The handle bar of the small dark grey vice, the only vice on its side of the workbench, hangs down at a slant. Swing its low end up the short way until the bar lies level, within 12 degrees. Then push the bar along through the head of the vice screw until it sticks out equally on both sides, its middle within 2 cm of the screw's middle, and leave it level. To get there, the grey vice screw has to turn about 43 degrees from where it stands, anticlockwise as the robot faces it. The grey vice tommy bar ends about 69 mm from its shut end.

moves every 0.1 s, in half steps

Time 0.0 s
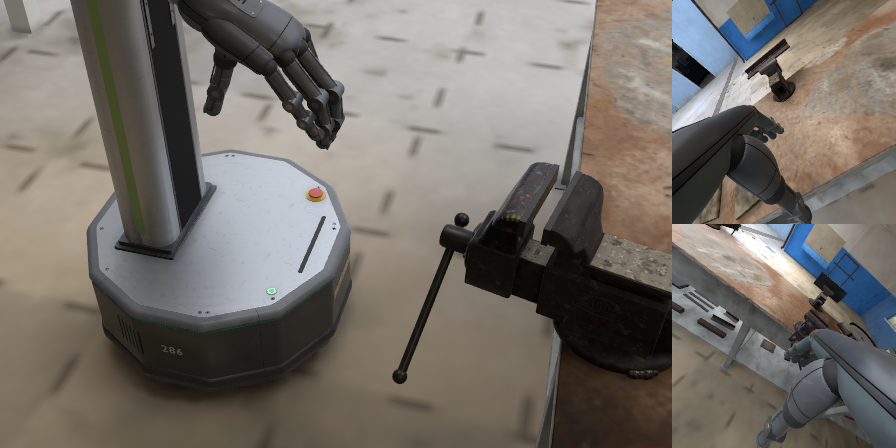C542 R479632444500600500596500473114t518487647i525624648m505625649r485625645l467623622e390522436 L624632618500600500404500527114t518513647i525376648m505376649r485375645l467377622e535621662

R497496503 L498498504
R498500495501502494500t500503501i500496501m500496500r500496500l500497501
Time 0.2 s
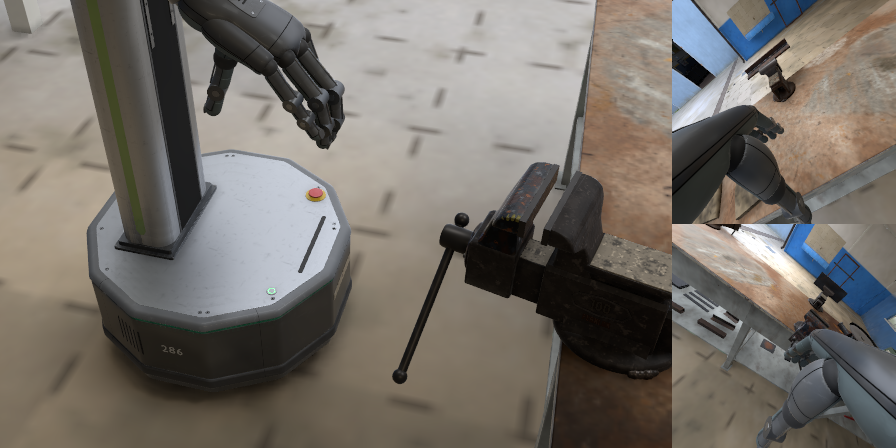C542 R479632444500600500596500473114t518487647i525624648m505624649r485625645l467623622e390523436 L624632618500600500404500527114t518513647i525376648m505376649r485375645l467377622e535621662

R500506485500508485500t500507501i500493501m500493500r500493500l500495503
R504512471500512474500t500510501i500491500m500490500r500490500l500493504
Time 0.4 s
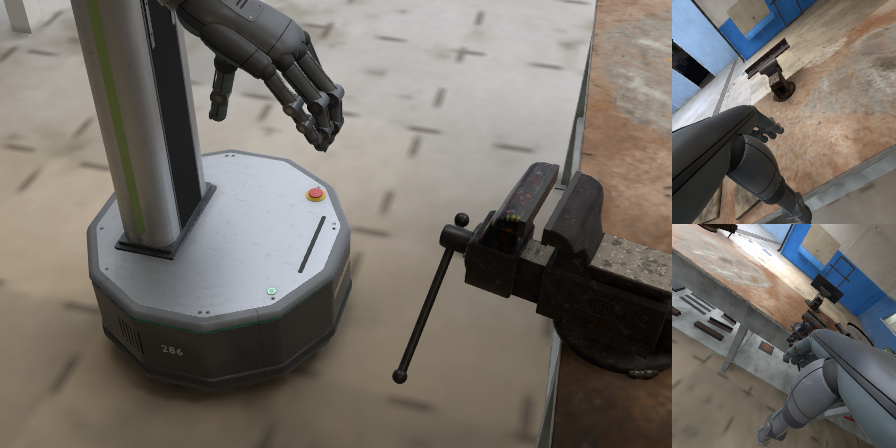C542 R480633442504600500595496470108t518493648i525618650m505619649r485619645l466619624e388525437 L624632618500600500404500527114t518513647i525376648m505376649r485375645l467377622e535621662

R508520460502518466500t500511500i500491500m500490500r500490500 L497498501
R513524449500522459500t500510500i500491500m500489500r500490500l501494503
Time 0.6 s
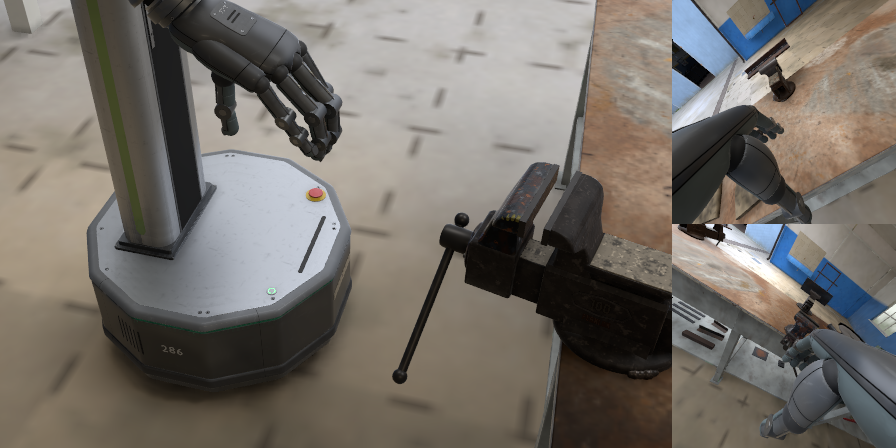C542 R481635438514599500593487466094t518500648i525612649m505612649r485612645l467614627e383531438 L624632618500600500404500527114t518513647i525376648m505376649r485375645l467377622e535621662

R515528444501524457500t500510500i500490500m500489500r500490500l500494502
R519532441499526456500t500510500i500489500m500489500r500489500l500493503
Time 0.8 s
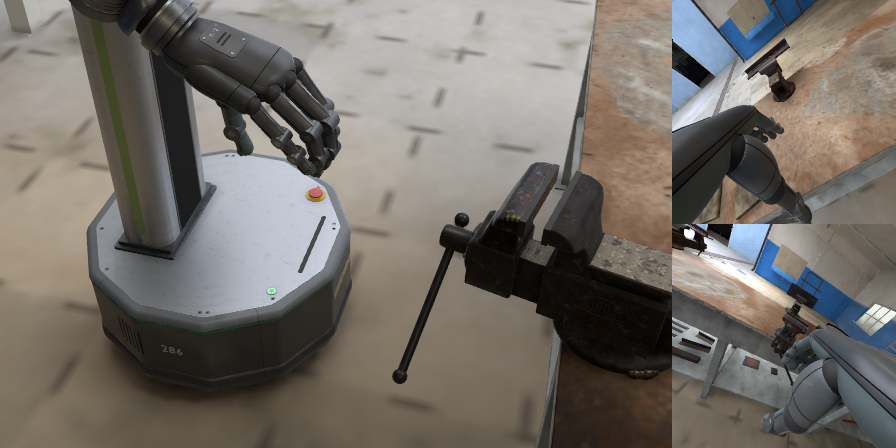C542 R483637433526597499588476459081t518506648i525605649m505605649r485606645l467610628e376543442 L623632618500600500404500527114t518513647i525376648m505376649r485375645l467377622e535621662

R521536440499526456500t500511500i500489500m500490500r500489500l500491502
R526542439498528458500t500510500i500490500m500490500r500489500l500490501
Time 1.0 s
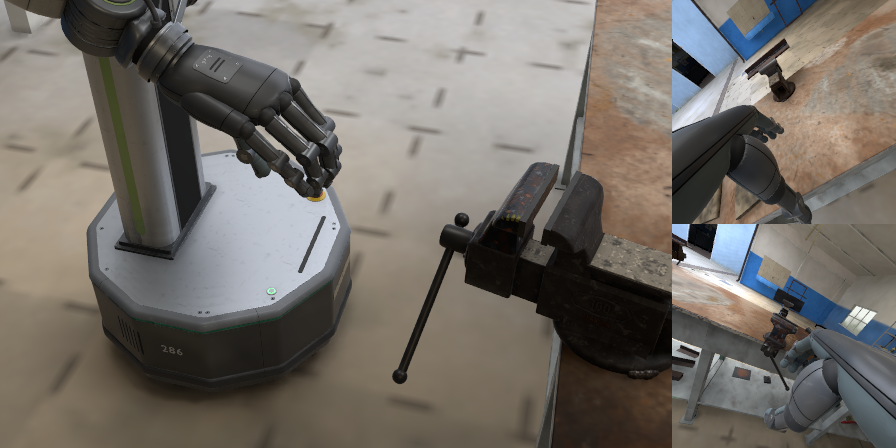C542 R486640428538593497581466453067t518513648i525598649m505598649r485598645l467604630e371555446 L624632618500600500404500527114t518513647i525376648m505376649r485375645l467377622e535621662

R530546439498530458500t500508500i500496500m500495500r500495500l500490500
R537554438498532460500t500502500i500496500m500495500r500496500l500496500
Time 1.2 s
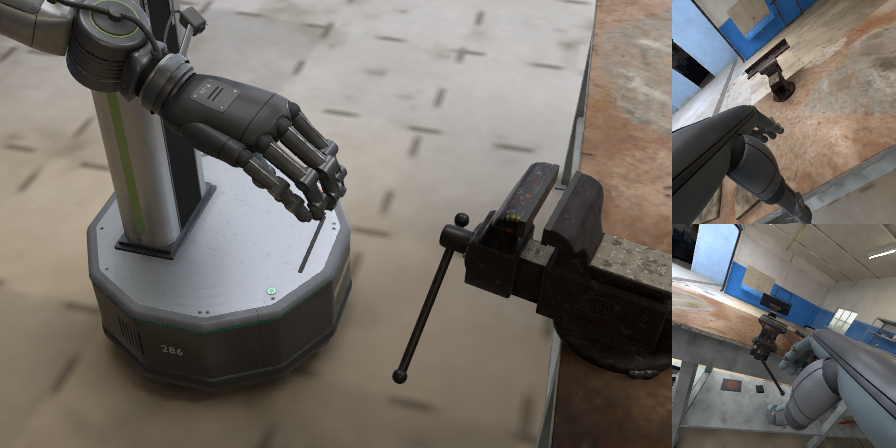C542 R489644423547588493573457447059t518518648i525595649m505595649r485595645l467597630e368569451 L624632618500600500404500527114t518513647i525376648m505376649r485375645l467377622e535621662

R545562435499534461500t500502500l500497500
R554570434500534463500i500497500m500499500
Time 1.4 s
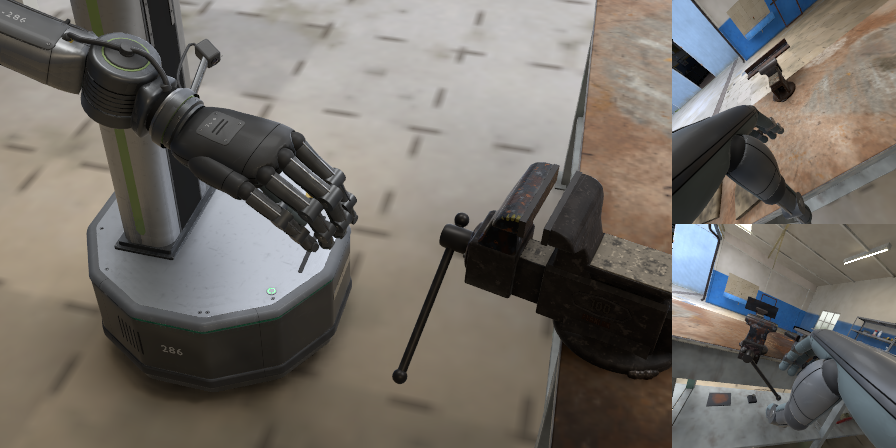C542 R493649417556582489562449440056t518518648i525592649m505592649r485593645l467596630e369583457 L624632618500600500404500527114t518513647i525376648m505376649r485375645l467377622e535621662

R561574435502536466500t500510498i500494499m500497499
R562574437502536470500t500500499i500499500m500499500
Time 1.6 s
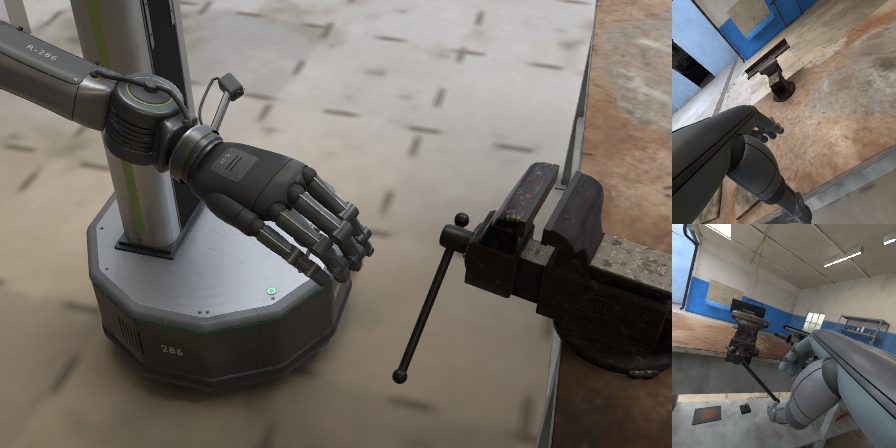C542 R498655411562577483551444434049t518523647i525589649m505591649r485593645l467595630e375597463 L624632618500600500404500527114t518513647i525376648m505376649r485375645l467377622e535621662

R559568443501534472500t500499500i500502500m500501500
R551556452500528478500t500496501m500501500
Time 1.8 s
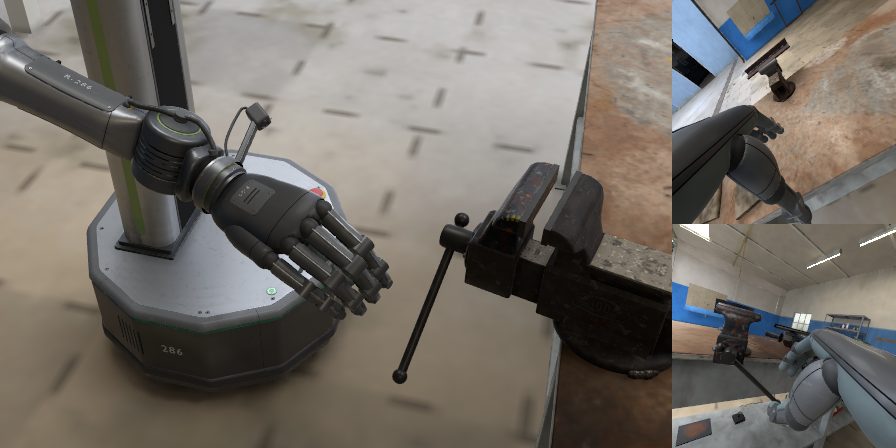C542 R504661406566572478540441430054t518520648i525591649m505592649r485593645l467595630e382607467 L624632618500600500404500527114t518513647i525376648m505376649r485375645l467377622e535621662

R540542463499522482500m500501500
R525526476498516488500
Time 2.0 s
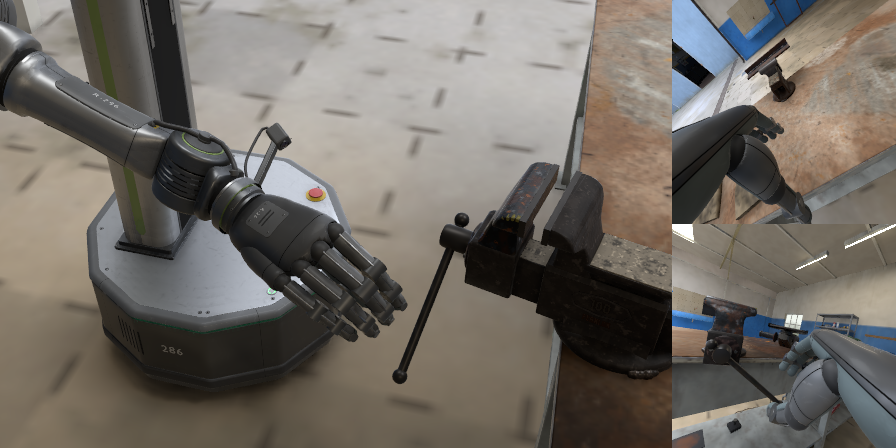C542 R507664402568569474533440428055t518519648i525592649m505592649r485593645l467595630e389614470 L624632618500600500404500527114t518513647i525376648m505376649r485375645l467377622e535621662

R512512488
hold
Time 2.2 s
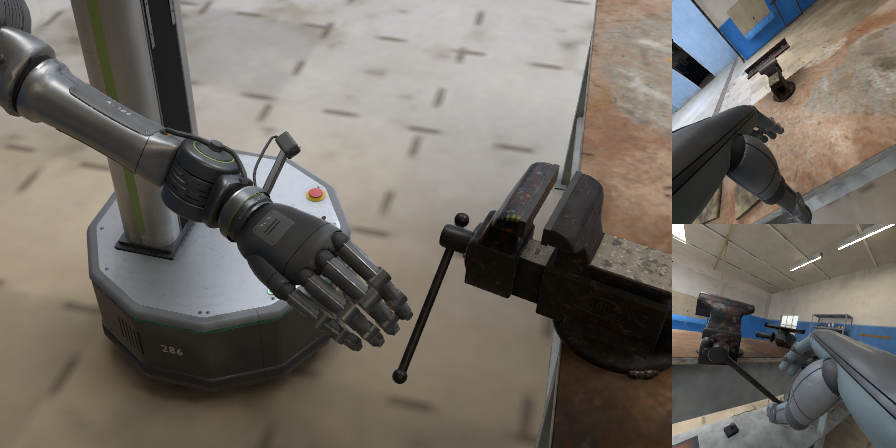C542 R508666401569567472531439427055t518519648i525592649m505592649r485593645l467595630e392616471 L624632618500600500404500527114t518513647i525376648m505376649r485375645l467377622e535621662

hold
hold
hold
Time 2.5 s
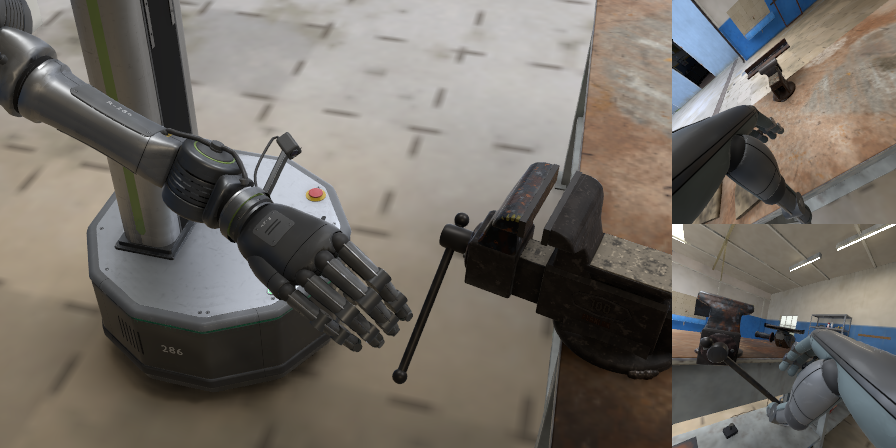C542 R508666401568567472530439427055t518519648i525592649m505592649r485593645l467595630e393617471 L624632618500600500404500527114t518513647i525376648m505376649r485375645l467377622e535621662

hold
R499496502
R497494501
hold
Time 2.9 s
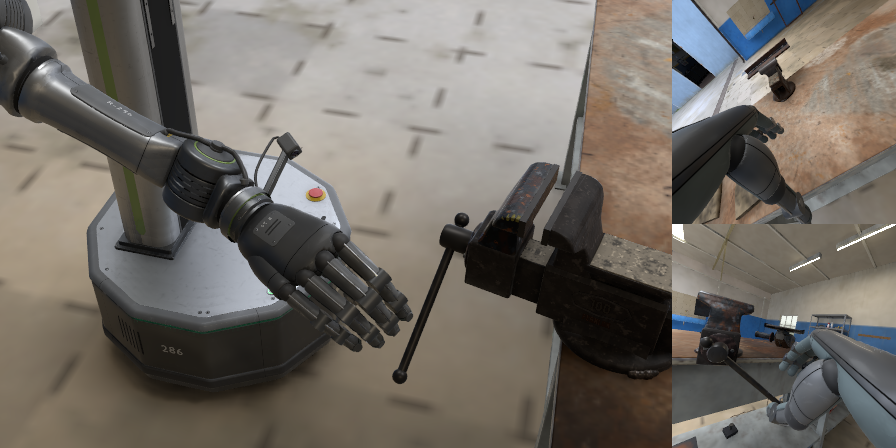C542 R508666401568567472530439427055t518519648i525592649m505592649r485593645l467595630e393616471 L624632618500600500404500527114t518513647i525376648m505376649r485375645l467377622e535621662

hold
hold
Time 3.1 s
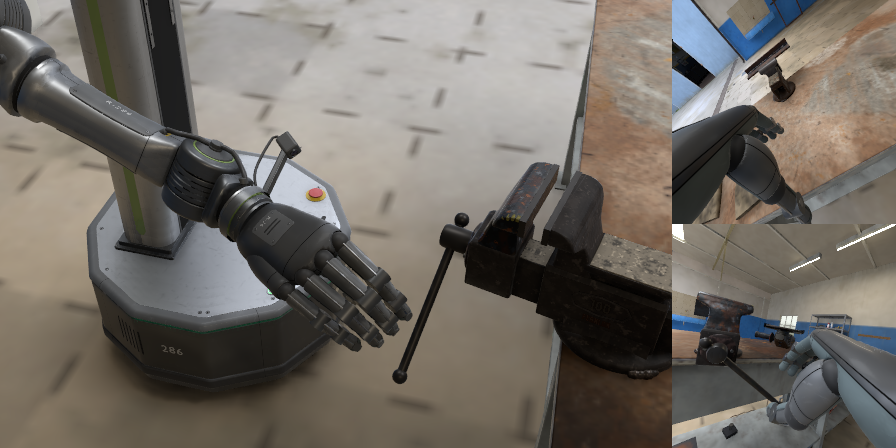C542 R508665401568567472530439427055t518519648i525592649m505592649r485593645l467595630e392616471 L624632618500600500404500527114t518513647i525376648m505376649r485375645l467377622e535621662

R499500502t500501500
R508514497t500504500i500496500m500497500r500496500l500496500
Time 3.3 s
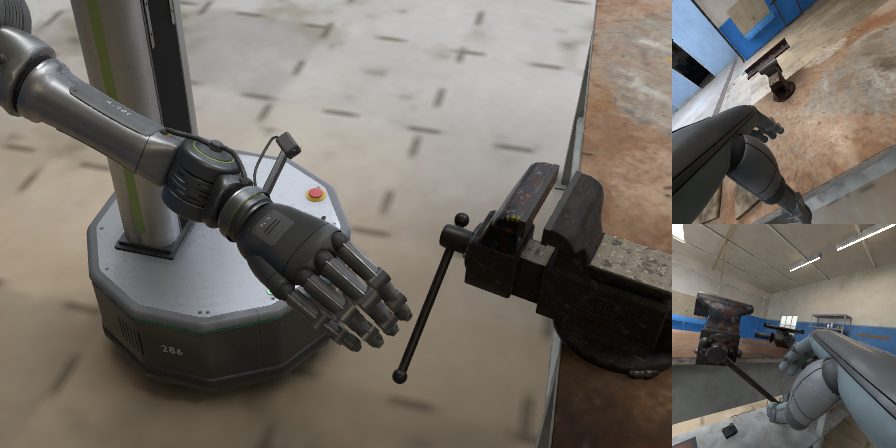C542 R508666401568567472530439427054t518520648i525592649m505592649r485593645l467595630e392616471 L624632618500600500404500527114t518513647i525376648m505376649r485375645l467377622e535621662

R517530492t500505500i500495500m500495500r500495500l500495500
R528542486t500505500i500495500r500495500l500495500
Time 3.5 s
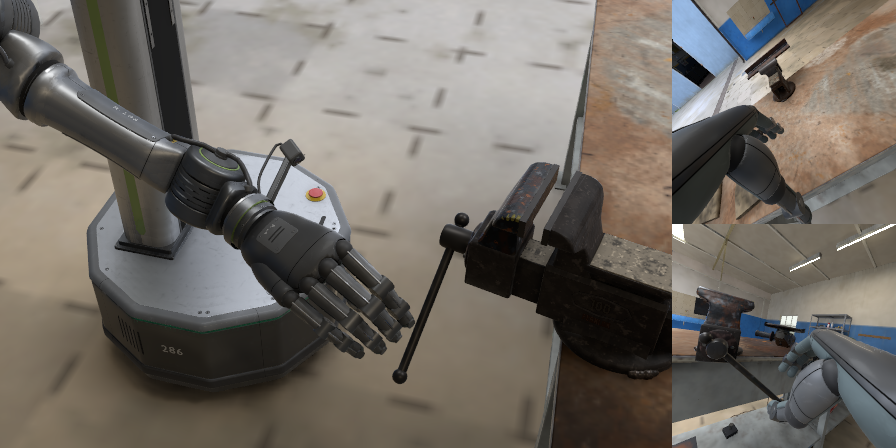C542 R510668400568567472530439427047t518523648i525588649m505588649r485589645l467591630e395618472 L624632618500600500404500527114t518513647i525376648m505376649r485375645l467377622e535621662

R535548484t500504500i500495500m500495500r500495500l500495500
R534542486t500504500i500495500m500496500r500495500l500495500
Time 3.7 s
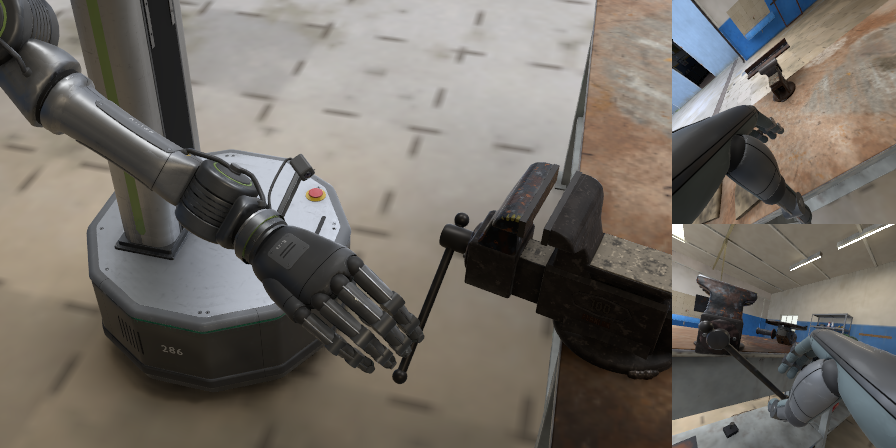C542 R513672398569567472530439427042t518526648i525585649m505586649r485586645l467588630e399620472 L624632618500600500404500527114t518513647i525376648m505376649r485375645l467377622e535621662

R528532490t500504500i500495500m500495500r500495500l500495500
R516518494499502502500t500504500i500495500m500495500r500495500l500495500
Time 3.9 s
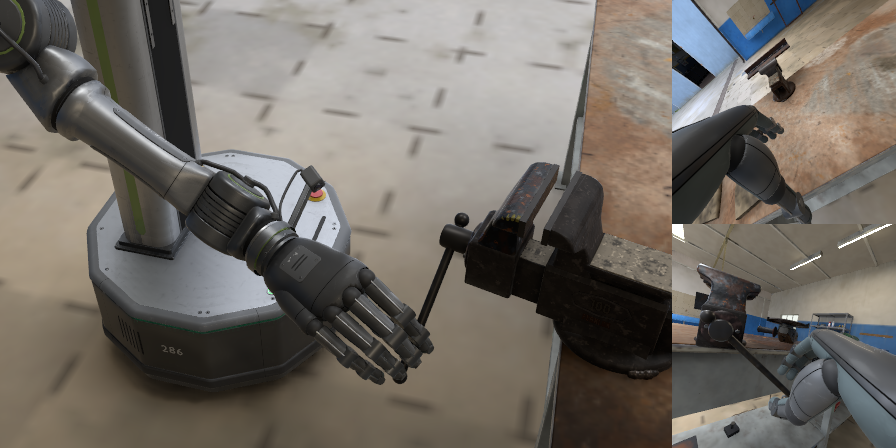C542 R515675397568567472530439427036t518528648i525582649m505583649r485583645l467585630e404622473 L624632617500600500404500527114t518513647i525376648m505376649r485375645l467377622e535621662

Rt500505500i500495500m500496500r500495500l500495500
Rt500505500i500495500m500495500r500495500l500495500
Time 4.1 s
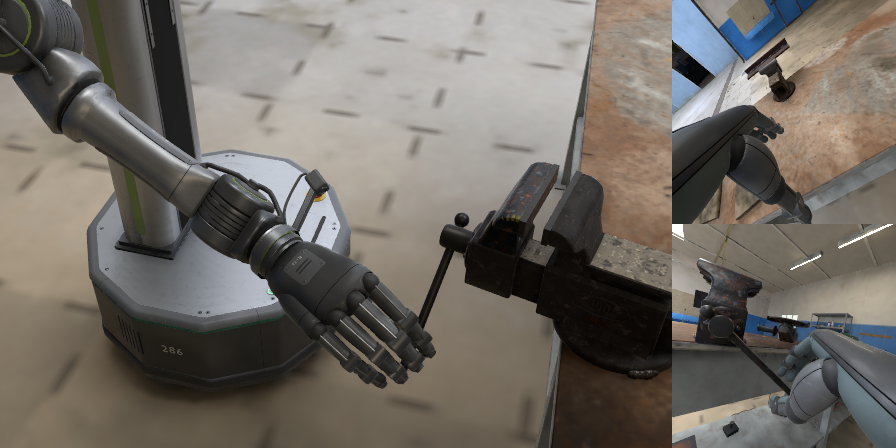C542 R516676397568568471530439427031t518531648i525579649m505580649r485579645l467582630e406622473 L624632618500600500404500527114t518513647i525376648m505376649r485375645l467377622e535621662

Rt500505500i500495500m500496500r500495500l500495500
Rt500505500i500495500m500495500r500495500l501495500
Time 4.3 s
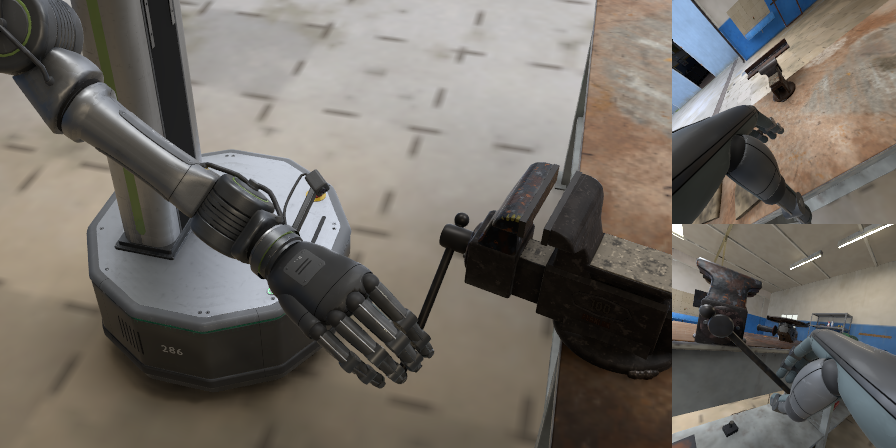C542 R516676397568568471530439427024t518534648i525576649m505577649r485576645l467578630e406622473 L624632618500600500404500527114t518513647i525376648m505376649r485375645l467377622e535621662

Rt500505500i500495500m500495500r500495500l501494500
Rt500505500i500495500m500495500r500495500l500495500
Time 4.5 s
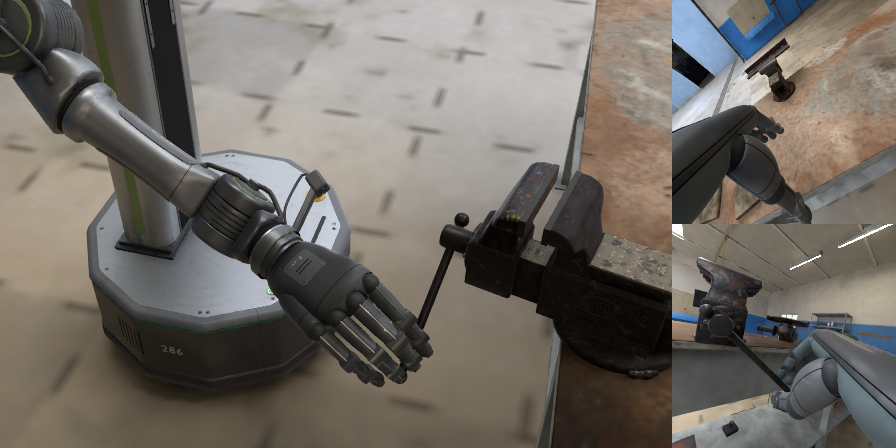C542 R516676397568568471530439427018t518537648i525572649m505574649r485573645l467575630e406622473 L624632618500600500404500527114t518513647i525376648m505376649r485375645l467377622e535621662

Rt499505500i500494500m500495500r500495500l500495500
Rt499505500i500494500m500495500r500495500l500495500
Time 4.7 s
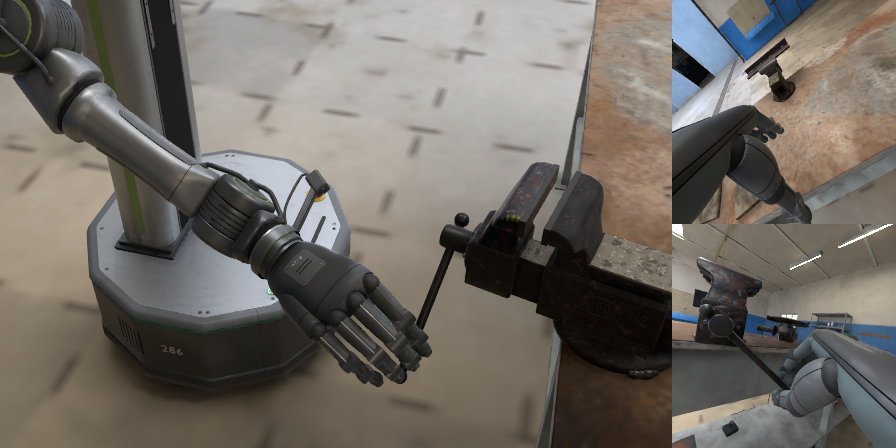C542 R516676397568568471530439427012t518540648i525569649m505570649r485570645l467572630e406622473 L624632618500600500404500527114t518513647i525376648m505376649r485375645l467377622e535621662

Rt500505500i500494500m500495500r500495500l500495500
Rt500505500i500494500m500495500r500495500l500495500
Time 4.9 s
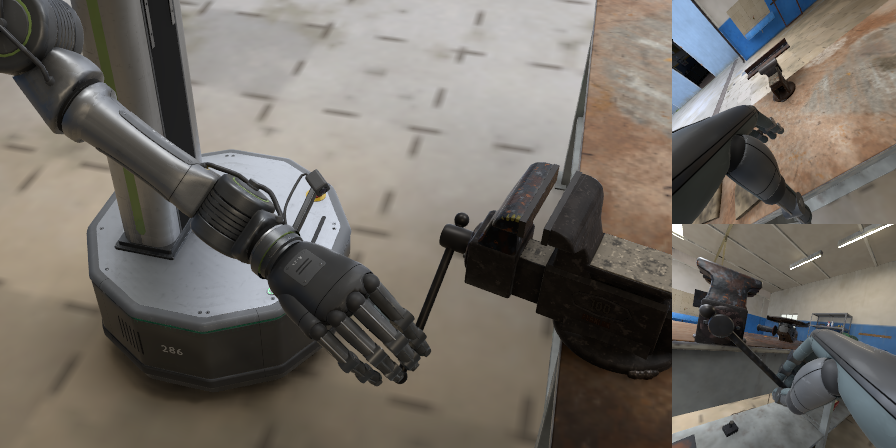C542 R516676397568568471530439427007t518543648i525566650m505568649r485567645l467568630e406622473 L624632618500600500404500527114t518513647i525376648m505376649r485375645l467377622e535621662

Rt500506500i500498500m500501500r500494500l500495500
Rt501506498i500496498m500499499l500496500
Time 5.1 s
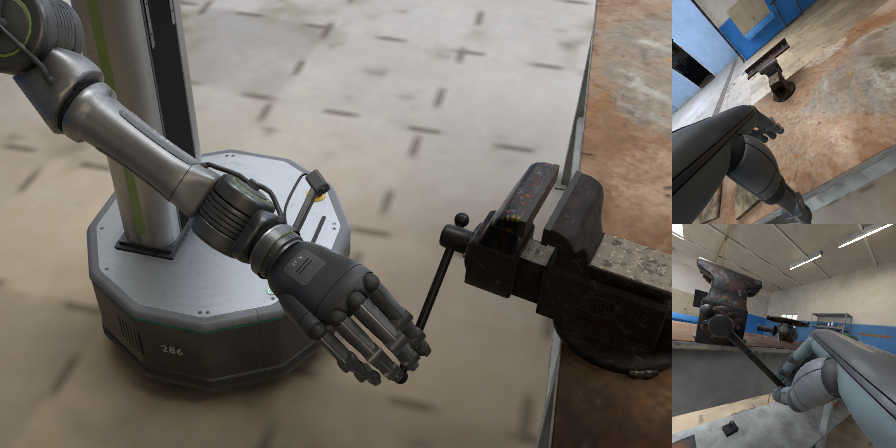C542 R516676397568568471530439427006t518543649i525565650m505568649r485564646l467565630e406622473 L624632618500600500404500527114t518513647i525376648m505376649r485375645l467377622e535621662

Rt501513495i500493497m500497498r500498499
R497492501497500501500t502517493i499491496m500495498r500496498
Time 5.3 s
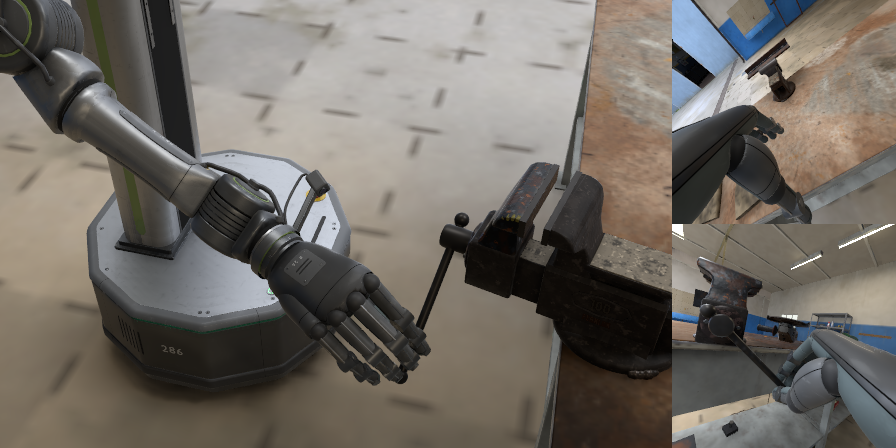C542 R516676397568568471530439427004t518544648i525565649m505567649r485564645l467564630e406622473 L624632618500600500404500527114t518513647i525376648m505376649r485375645l467377622e535621662

R494484498489500506500
R491472492480500511500t501517494i499491497r501497499l500499500
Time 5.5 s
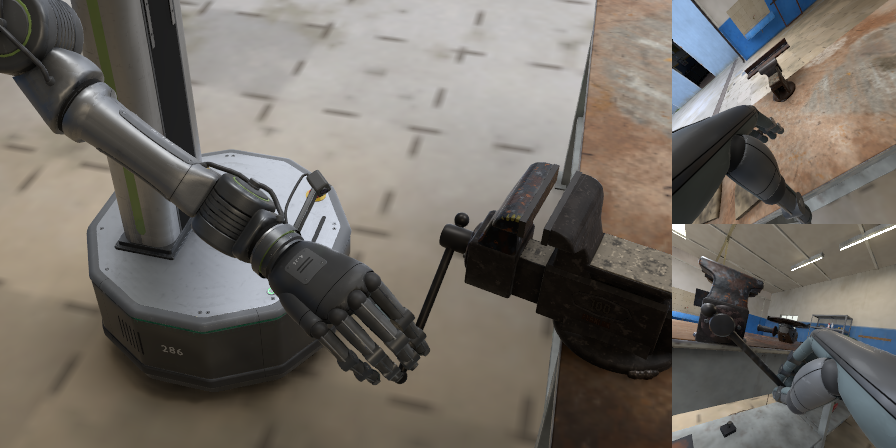C542 R516676397566568469532437429004t518544648i525564649m505567649r484564645l467563630e406622473 L624632617500600500404500527114t518513647i525376648m505376649r485375645l467377622e535621662

R488460488471500518500r501497499
R488452486465500520500
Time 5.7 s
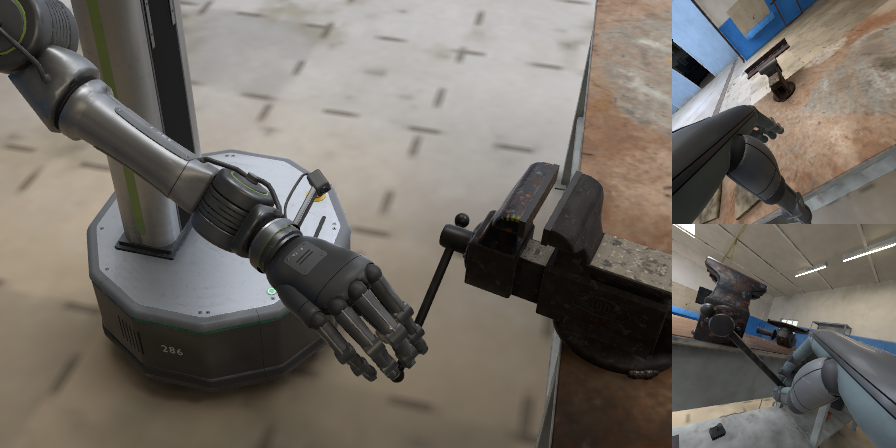C542 R515673395563569463535433434004t518544648i525564649m505567649r485564645l467563630e405622472 L624632618500600500404500527114t518513647i525376648m505376649r485375645l467377622e535621662

R488448488463500521500
R489446489460500522500
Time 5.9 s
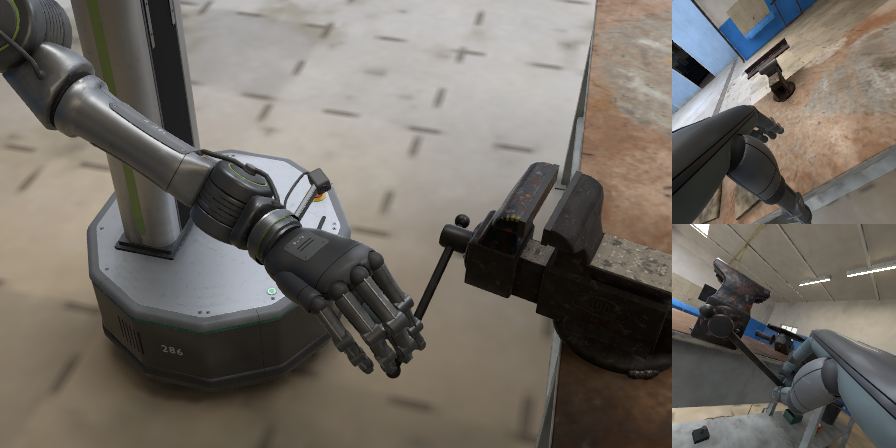C542 R514669393558568456539429442004t518544648i525564649m505567649r485564645l467563630e403620471 L624632618500600500404500527114t518513647i525376648m505376649r485375645l467377622e535621662

R492446492460500522500
R493446495460500522500
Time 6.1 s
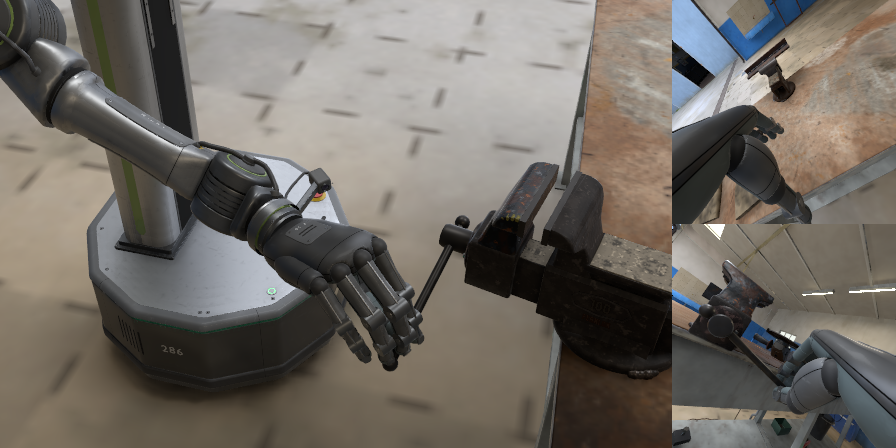C542 R513665392554566448544425450004t518544648i525564649m505567649r485564645l467563630e402620471 L624632618500600500404500527114t518513647i525376648m505376649r485375645l467377622e535621662

R494446498460500522500
R496448500464500519500
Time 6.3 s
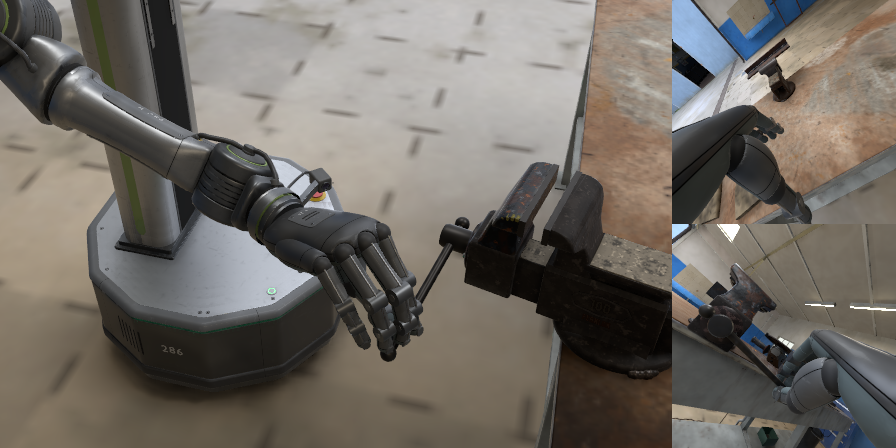C542 R513661391550563441549423459004t518544648i525564649m505567649r485564645l467563630e401619470 L624632618500600500404500527114t518513647i525376648m505376649r485375645l467377622e535621662

R497456503469500517500
R501466509477500512500
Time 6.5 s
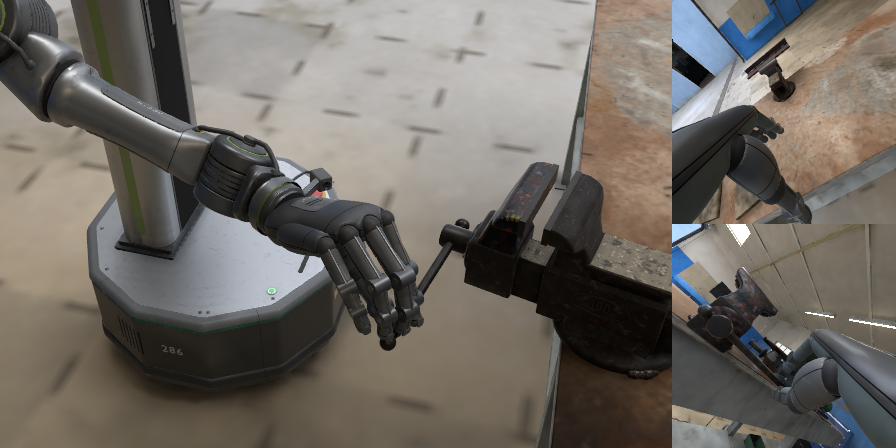C542 R512657391546560435553422466004t518544648i525564649m505567649r485564645l467563630e400618470 L624632618500600500404500527114t518513647i525376648m505376649r485375645l467377622e535621662

R504478515
R511488526
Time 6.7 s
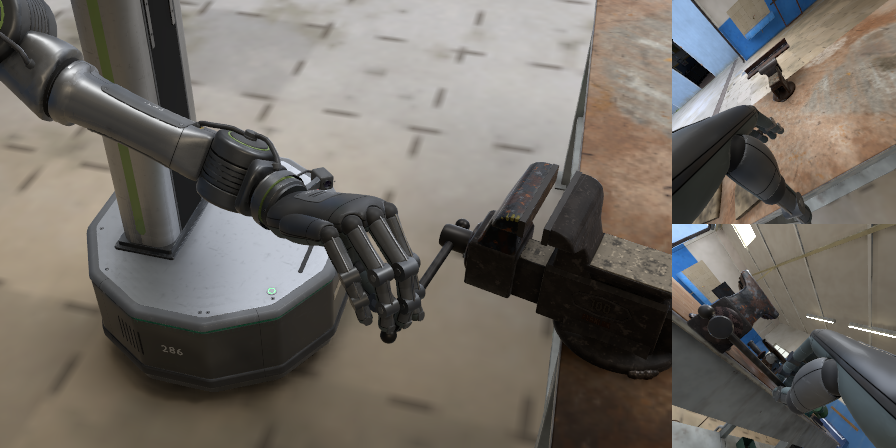C542 R513656392545559433555422469004t518544648i525564649m505567649r485564645l467563630e400618470 L624632617500600500404500527114t518513647i525376648m505376649r485375645l467377622e535621662

R517494538 L498498504
R522494544m500497499r501496498
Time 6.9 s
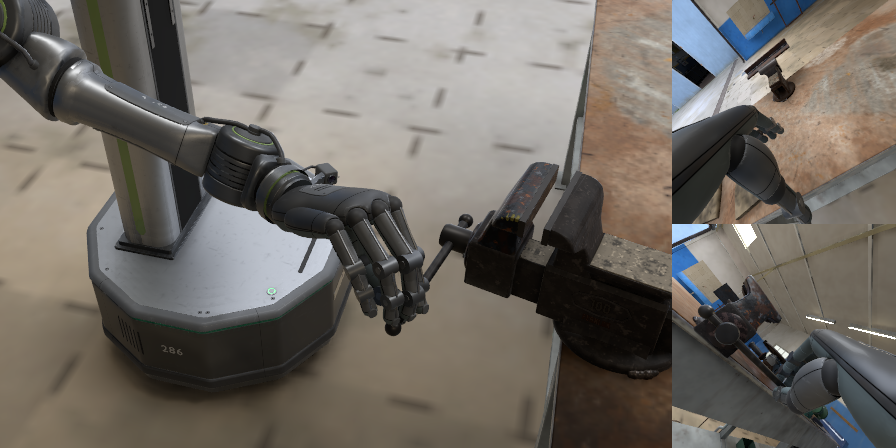C542 R514656395545559433555422469004t518544648i525564649m505567649r485564645l467563630e400619471 L624632617500600500404500527114t518513647i525376648m505376649r485375645l467377622e535621662

R523494547
R524494550
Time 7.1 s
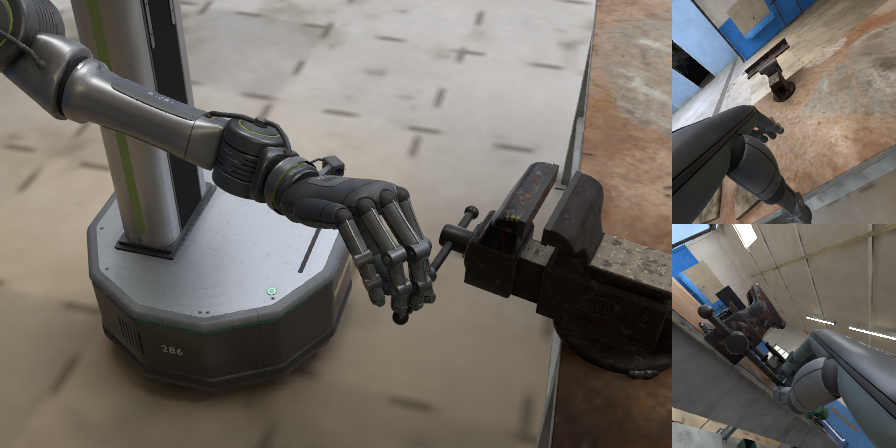C542 R516656398545559433555422469004t518544648i525564649m505567649r485564645l467563630e401621473 L624632618500600500404500527114t518513647i525376648m505376649r485375645l467377622e535621662

R524494550
R522494544
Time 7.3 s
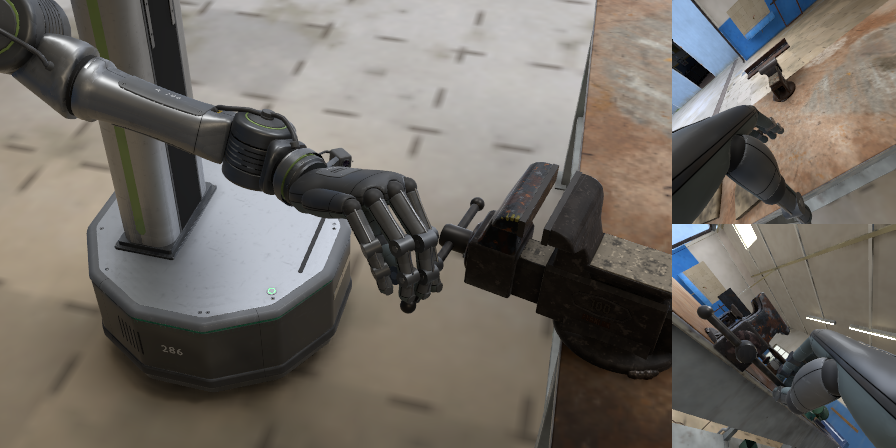C542 R518656402545559433555422469004t518544648i525564649m505567649r485564645l467563630e402623475 L624632618500600500404500527114t518513647i525376648m505376649r485375645l467377622e535621662

R518494538
R512494527
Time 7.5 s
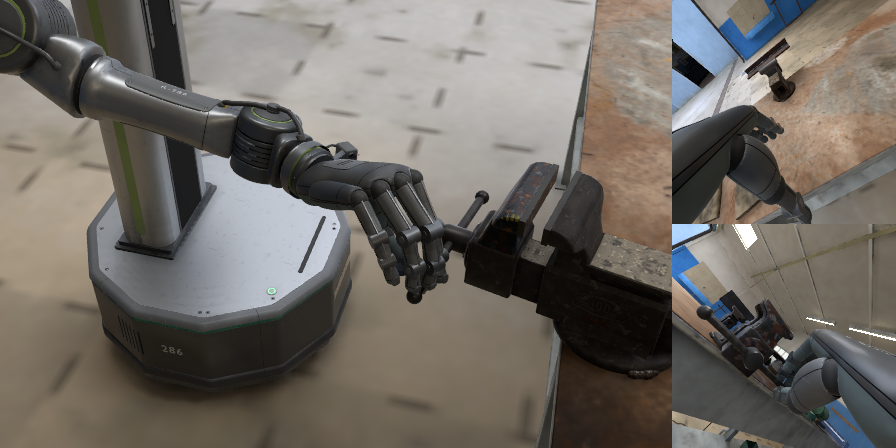C542 R520656405545559433555422469004t518543648i525564649m505566649r485564645l467563630e402624477 L624632618500600500404500527114t518513647i525376648m505376649r485375645l467377622e535621662

hold
R502492510
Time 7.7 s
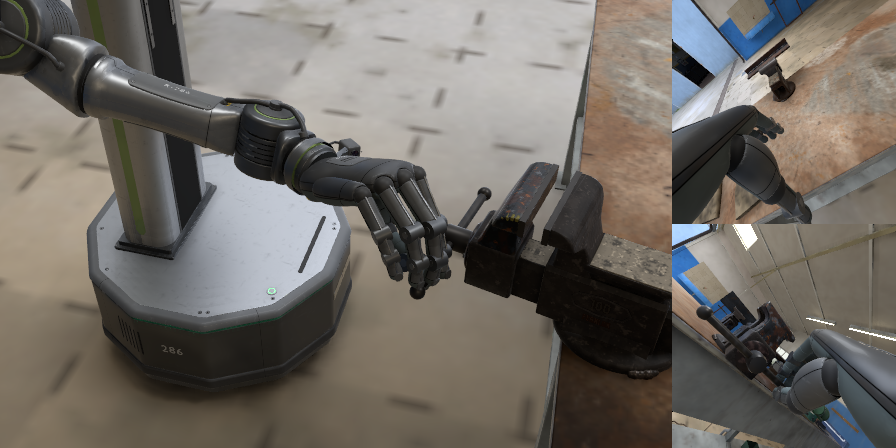C542 R521656406545559433555422469004t518543648i525563649m505566649r485564645l467563630e403625478 L624632618500600500404500527114t518513647i525376648m505376649r485375645l467377622e535621662

hold
hold
